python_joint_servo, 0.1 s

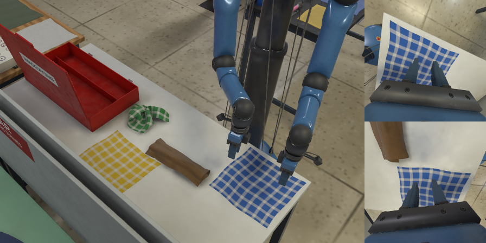R joints -20 7 97 -4 -98 -53, 477 -83 112, 11 -3 -99, -95 29 -11, 34. L joints -11 18 81 0 -94 -96, 562 119 114, 10 -3 -99, 95 -29 11, 34. Torso joints 828. Base. Camera 1484 -110 1305, -68 -13 -72, -21 98 3
right.servo_j([-0.356, 0.122, 1.685, -0.065, -1.717, -0.930])
right.gripper.move(0.034)
left.servo_j([-0.194, 0.318, 1.422, 0.007, -1.635, -1.671])
left.gripper.move(0.034)
torso.move(0.828)
base.move(0.000, 0.000, 0.000)

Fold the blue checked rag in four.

right.servo_j([-0.360, 0.130, 1.604, -0.039, -1.683, -0.823])
left.servo_j([-0.173, 0.375, 1.265, 0.011, -1.577, -1.796])
